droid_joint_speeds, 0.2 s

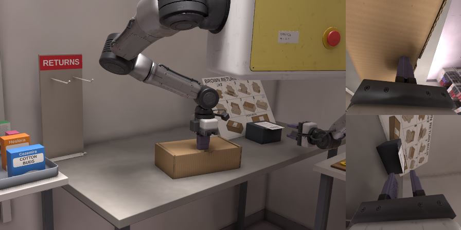R joints 28 59 -81 71 -100 -49 84, 512 -465 86, 98 21 -5, 4 1 100, 32. L joints 69 14 -113 99 63 -67 12, 386 2 94, 1 0 -100, -99 -13 -1, 0. Torso joints 470. Base. Camera -763 542 496, 91 -34 -23, -34 -94 4

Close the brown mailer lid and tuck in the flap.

[0.14, -0.38, -0.05, -0.67, -0.31, -0.17, 0.41, 0.66, 0.00, -0.01, 0.00, -0.01, 0.00, 0.00, 0.00, 1.00, 0.001, 0.000, 0.000, 0.00]
